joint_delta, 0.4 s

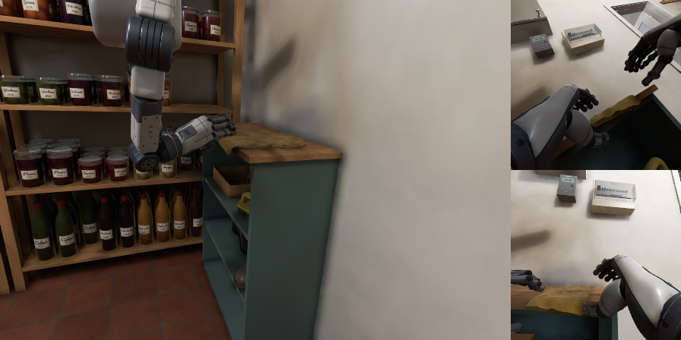R joints -12 28 -83 60 63 100 -1, 195 -105 844, 82 48 -30, 49 -31 82, 60, tips 15 9 124, 21 84 125, 4 85 126, -13 85 122, -28 87 109. L joints -14 19 -59 48 26 82 -14, 217 37 802, 76 -50 -40, -33 23 -91, 60, tips 15 -9 124, 21 -84 125, 4 -84 125, -13 -84 122, -28 -87 109. Torso joints 686. Camera -22 -865 982, 39 88 -29, 92 -39 6

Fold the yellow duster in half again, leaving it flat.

R533486489438433473404499t500500500i500500500m500499500r500500500l500500500 L500498501500501498498500t500499500i500501499r500499500
